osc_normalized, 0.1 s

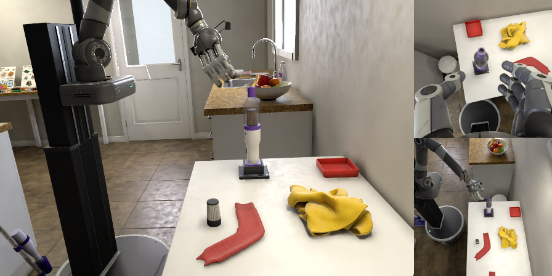R 602 -62 372, 50 -8 -86, -13 -99 1, 76, tips 0 -51 176, 30 48 178, 0 48 178, -30 48 178. Camera 750 -1204 496, -20 94 -29, 98 18 -7

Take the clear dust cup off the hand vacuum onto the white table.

[0.003, 0.003, -0.006, 0.000, 0.000, 0.000, 0.00, 0.000, 0.000, 0.000, 0.000, 0.000, 0.000, 0.000, 0.000, 0.000, 0.000, 0.000, 0.000]
